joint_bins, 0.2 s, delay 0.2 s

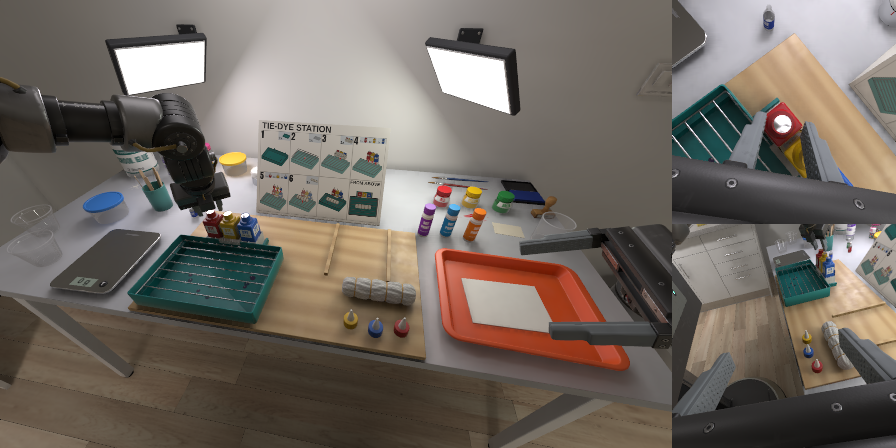R joints 44 74 -10 141 -51 33 -86, 355 -219 301, 13 90 -42, 99 -13 3, 110. L joints 117 36 -127 94 -69 -10 1, 642 395 147, 41 29 -87, 58 -81 0, 38. Torso joints 606. Camera 135 9 561, 76 8 -65, 11 -99 0

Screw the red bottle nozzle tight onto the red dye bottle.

127 128 128 128 128 128 128 255 132 128 135 137 124 132 146 101 128
